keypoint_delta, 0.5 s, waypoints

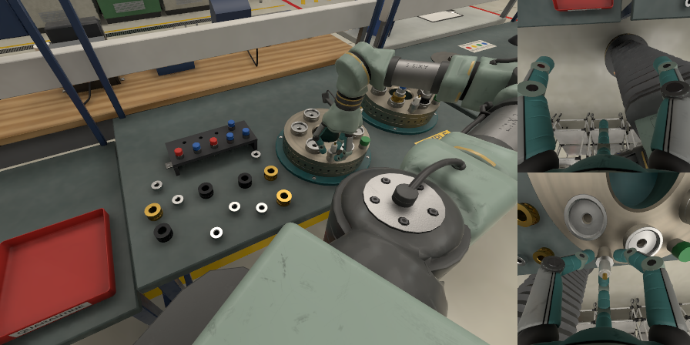R 208 480 501, 0 100 -1, 98 0 -20, 33, tips 0 -24 147, 21 12 147, -21 12 146. L -342 219 18, 0 100 0, 60 0 80, 142, tips 0 82 147, 71 -41 147, -71 -41 147. Base. Head -53 49. Camera 584, 0 75 66, 100 0 0

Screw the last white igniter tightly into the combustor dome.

R500500499520500455480500548t500500500i500500500m500500500 L499500499500500501500501501 B500500500
